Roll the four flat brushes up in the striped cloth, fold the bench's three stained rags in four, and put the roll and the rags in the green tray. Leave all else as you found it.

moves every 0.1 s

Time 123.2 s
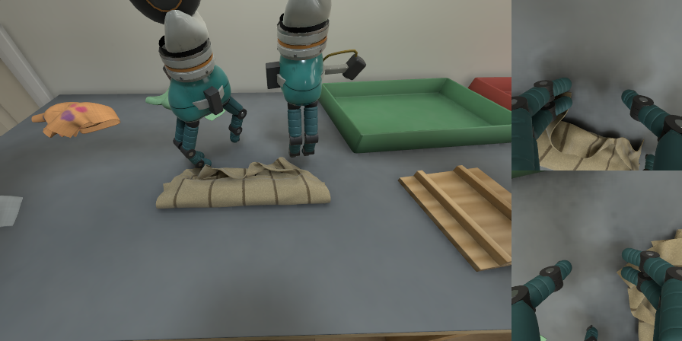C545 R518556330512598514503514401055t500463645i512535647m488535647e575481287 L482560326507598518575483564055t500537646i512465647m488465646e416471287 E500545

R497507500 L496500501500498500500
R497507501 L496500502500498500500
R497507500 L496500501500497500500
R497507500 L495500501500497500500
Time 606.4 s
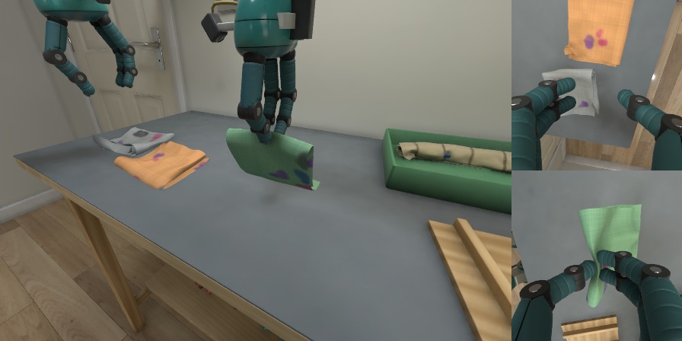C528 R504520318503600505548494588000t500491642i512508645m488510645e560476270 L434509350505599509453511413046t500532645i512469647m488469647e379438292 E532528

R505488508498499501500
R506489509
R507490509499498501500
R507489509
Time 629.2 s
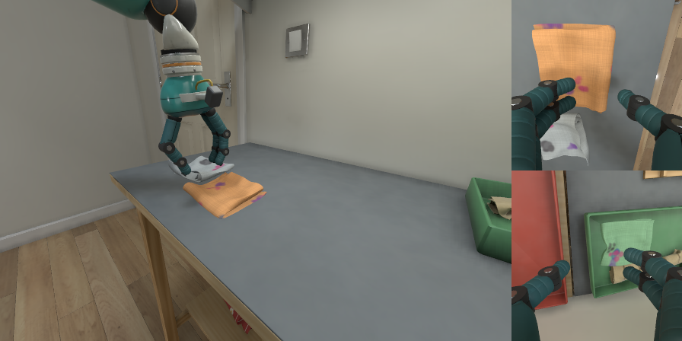C520 R653507258479596517427473563059t500461646i512538647m488538647e615467194 L474529344507599507428510432046t500532645i512469647m488469647e402442323 E546520

hold
hold
L500508500t500502500i500498500m500498500
L500516499
R500500500 L500519499
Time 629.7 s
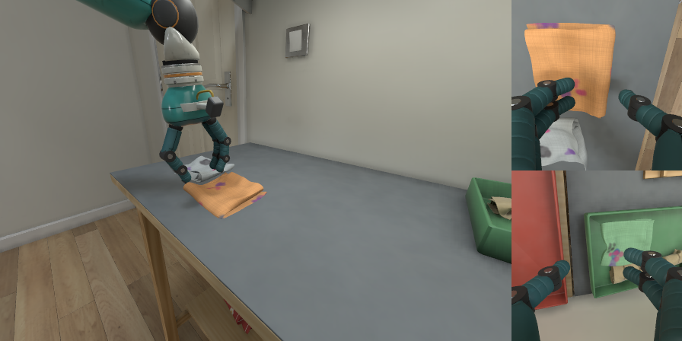C520 R653507258479596517427473563059t500461646i512538647m488538647e615467194 L474534344507599507428510432049t500534645i512468647m488467647e403443325 E546520

L501519499
L501519499
L501518499
L500514499
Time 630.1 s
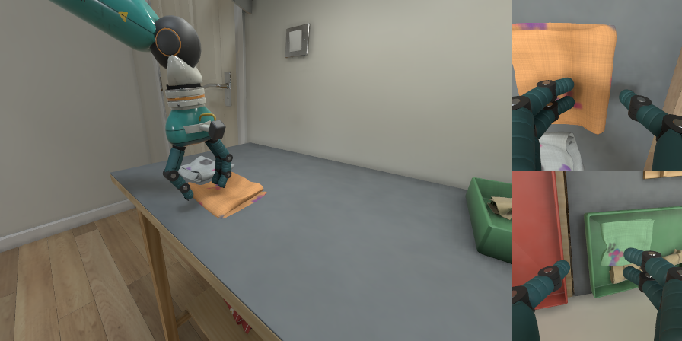C520 R653507258479596517427473563059t500461646i512538647m488538647e615467194 L474542343507599507428510432050t500534645i512467647m488467647e406445328 E546520

L500509500
L500507500
L500507500
L500507500
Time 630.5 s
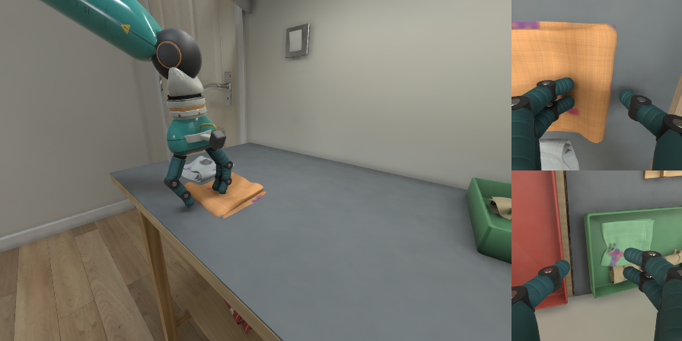C520 R653507258479596517427473563059t500461646i512538647m488538647e615467194 L474545343507599507428510432050t500534645i512467647m488467647e408446329 E546520

L500507500
hold
L500502500
hold
L500502500
Li500501500m500501500
Lt500495499i500504499m500504499
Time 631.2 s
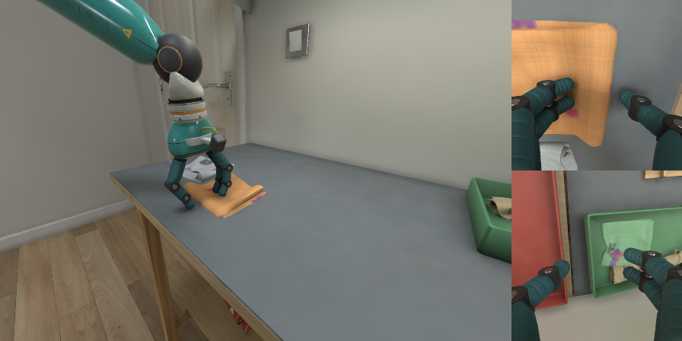C520 R653507258479596517427473563059t500461646i512538647m488538647e615467194 L474546343507600507428510431049t500534645i512467647m488467647e408447330 E546520

L501502501501500499500t500489498i500509498m500509498
L502502502t500483496i500514497m500513497
L503502503501500498500t500481495i500513497m500513497
L502500502501500498500t500484495i500513497m500513497
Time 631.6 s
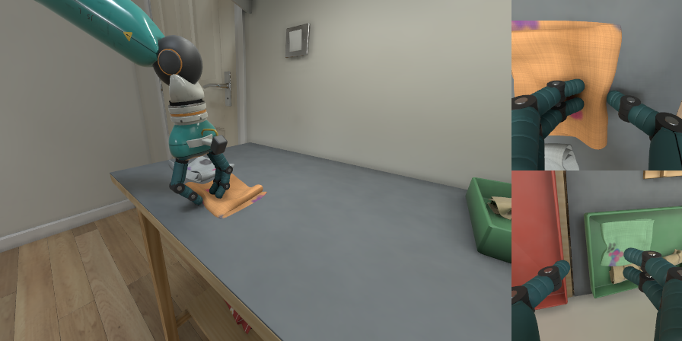C520 R653507258479596517427473563059t500461646i512538647m488538647e615467194 L475547344509599508428512432020t500517641i512480644m488480644e408447330 E546520

Lt500491499i500509499m500509499
L501499501501500499500t500496501
L502500502502500499500t500498501i500504500m500504500
L502501502t500498501i500503501m500503501
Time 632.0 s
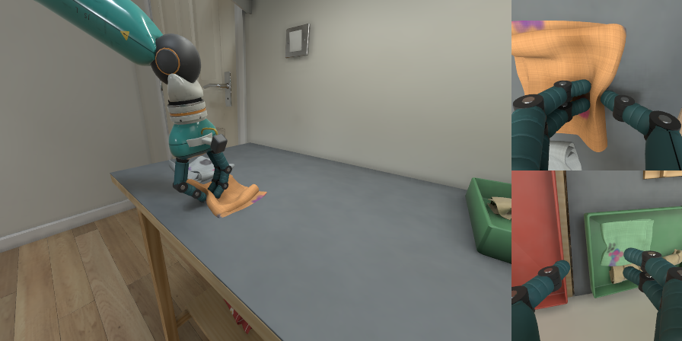C520 R653507258479596517427473563059t500461646i512538647m488538647e615467194 L475546345510599510428514432010t500513641i512486644m488486644e408447330 E546520

L502502502501500499500t500497500i500503500m500504500
L501502502502500498500t500494499i500506499m500506499
L501502502502500498500t500492498i500508498m500509498
L501500502501500498500t500489496i500510497m500510497
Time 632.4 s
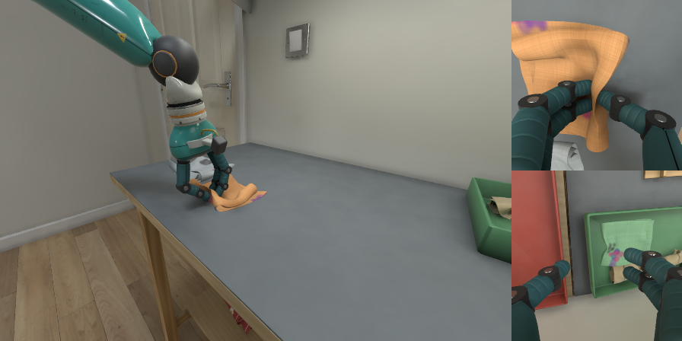C520 R653507258479596517427473563059t500461646i512538647m488538647e615467194 L476547345512599512429517432001t500509641i512490644m488490644e408447329 E546520

L501500502501500498500t500490496i500510497m500510497
L501500501502500499500t500488495i500510496m500510496
L501501500502500499500i500511496m500510496
Lt500487494m500510496
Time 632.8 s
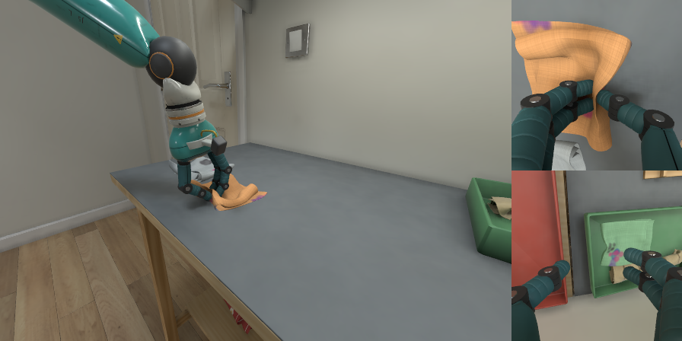C520 R653507258479596517427473563059t500461646i512538647m488538647e615467194 L477547346514598514429520433000t500508642i512491644m488491644e407447329 E546520

L500501500501500499500m500511496
hold
L500501501501500499500t500487494
Li500512495
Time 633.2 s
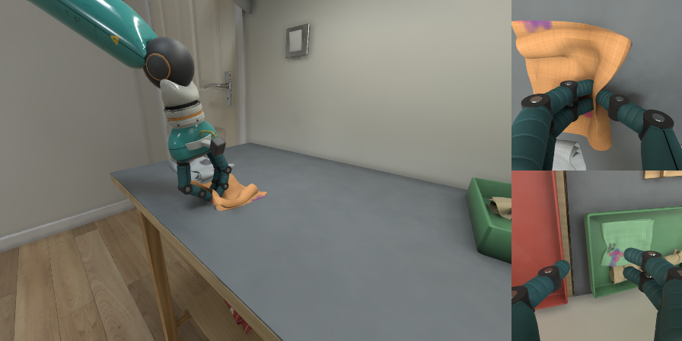C520 R653507258479596517427473563059t500461646i512538647m488538647e615467194 L477547346516598516429522433000t500508642i512491644m488491645e407446329 E546520

hold
Lm500512495
Lt500486493
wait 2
L501497501499500500500
L502493501
L502491502499500501500
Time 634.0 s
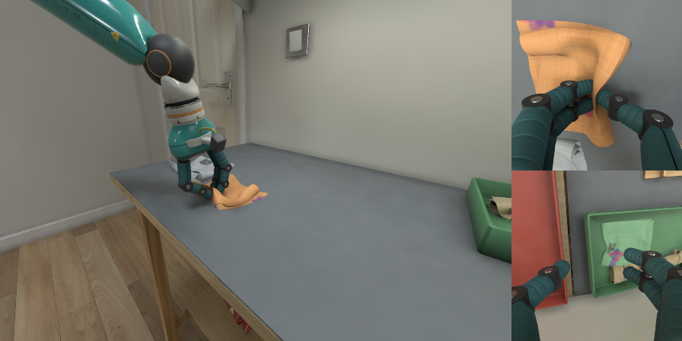C520 R653507258479596517427473563059t500461646i512538647m488538647e615467194 L477545346516598515429522433000t500508642i512491645m488491645e406446328 E546520

L501491501498500502500
L501491501
L502490501499500501500
L501490501499500502500
